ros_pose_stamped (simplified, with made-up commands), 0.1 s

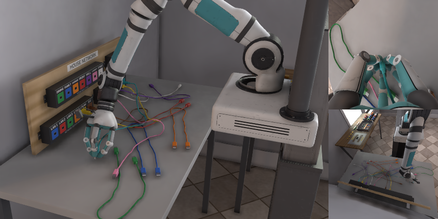R 552 191 38, -5 55 -83, 7 -83 -56, 7, tips 0 -17 145, 11 -2 145, 5 7 144, -6 7 143, -11 -3 145. Base. Camera -9 1155 707, 29 -86 -41, -94 -33 3
pose: {position: {x: 0.5517, y: 0.1912, z: 0.0378}, orientation: {x: -0.956, y: -0.040, z: 0.012, w: 0.291}}
gripper: {position: 0.0065}
thumb: {thumb_x: 0.0000, thumb_y: -0.0168, thumb_z: 0.1447}
index: {index_x: 0.0107, index_y: -0.0021, index_z: 0.1454}
middle: {middle_x: 0.0046, middle_y: 0.0068, middle_z: 0.1439}
ring: {ring_x: -0.0057, ring_y: 0.0066, ring_z: 0.1434}
little: {little_x: -0.0115, little_y: -0.0026, little_z: 0.1455}
base: {forward: 0.0000, left: 0.0000, turn_left: 0.000}

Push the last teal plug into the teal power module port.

pose: {position: {x: 0.5515, y: 0.1916, z: 0.0481}, orientation: {x: -0.959, y: -0.041, z: 0.010, w: 0.279}}
gripper: {position: 0.0041}
thumb: {thumb_x: 0.0000, thumb_y: -0.0004, thumb_z: 0.1347}
index: {index_x: -0.0154, index_y: 0.0043, index_z: 0.1253}
middle: {middle_x: -0.0091, middle_y: -0.0128, middle_z: 0.1255}
ring: {ring_x: 0.0080, ring_y: -0.0117, ring_z: 0.1261}
little: {little_x: 0.0154, little_y: 0.0042, little_z: 0.1250}
base: {forward: -0.0001, left: 0.0000, turn_left: 0.000}
